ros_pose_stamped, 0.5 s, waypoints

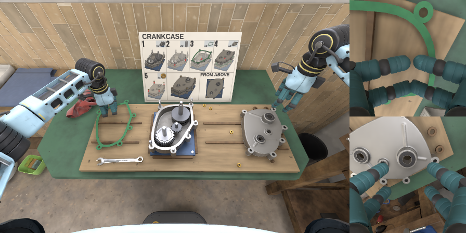R 497 -382 169, 0 0 -100, 86 -51 0, 48, tips 19 -32 131, 19 32 131, -19 32 131, -19 -32 131. L 553 275 39, 1 -1 -100, 97 25 0, 2, tips 19 13 106, 19 -5 105, -19 -2 106, -19 9 108. Base. Head 0 55. Camera 126 -1 606, 57 0 -82, 0 -100 0
right_pose: {position: {x: 0.4974, y: -0.3815, z: 0.1689}, orientation: {x: -0.870, y: -0.494, z: 0.002, w: 0.001}}
right_gripper: {position: 0.0476}
right_thumb: {thumb_x: 0.0186, thumb_y: -0.0316, thumb_z: 0.1307}
right_index: {index_x: 0.0186, index_y: 0.0322, index_z: 0.1311}
right_middle: {middle_x: -0.0186, middle_y: 0.0320, middle_z: 0.1311}
right_ring: {ring_x: -0.0186, ring_y: -0.0320, ring_z: 0.1309}
left_pose: {position: {x: 0.5527, y: 0.2745, z: 0.0386}, orientation: {x: 0.613, y: 0.790, z: -0.001, w: 0.004}}
left_gripper: {position: 0.0022}
left_thumb: {thumb_x: 0.0189, thumb_y: 0.0133, thumb_z: 0.1063}
left_index: {index_x: 0.0186, index_y: -0.0051, index_z: 0.1050}
left_middle: {middle_x: -0.0186, middle_y: -0.0022, middle_z: 0.1064}
left_ring: {ring_x: -0.0186, ring_y: 0.0094, ring_z: 0.1081}
base: {forward: 0.0000, left: 0.0000, turn_left: 0.000}
head: {pan: 0.000, tilt: 0.961}

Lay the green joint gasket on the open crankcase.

right_pose: {position: {x: 0.4975, y: -0.3814, z: 0.1688}, orientation: {x: -0.870, y: -0.494, z: 0.002, w: 0.001}}
right_gripper: {position: 0.0477}
right_thumb: {thumb_x: 0.0186, thumb_y: -0.0317, thumb_z: 0.1306}
right_index: {index_x: 0.0186, index_y: 0.0323, index_z: 0.1310}
right_middle: {middle_x: -0.0186, middle_y: 0.0321, middle_z: 0.1311}
right_ring: {ring_x: -0.0186, ring_y: -0.0322, ring_z: 0.1308}
left_pose: {position: {x: 0.5467, y: 0.2732, z: 0.0323}, orientation: {x: 0.609, y: 0.793, z: -0.015, w: 0.020}}
left_gripper: {position: 0.0003}
left_thumb: {thumb_x: 0.0189, thumb_y: 0.0077, thumb_z: 0.1094}
left_index: {index_x: 0.0186, index_y: -0.0041, index_z: 0.1090}
left_middle: {middle_x: -0.0186, middle_y: -0.0042, middle_z: 0.1094}
left_ring: {ring_x: -0.0186, ring_y: 0.0042, ring_z: 0.1086}
base: {forward: 0.0000, left: -0.0001, turn_left: 0.000}
head: {pan: 0.002, tilt: 0.961}
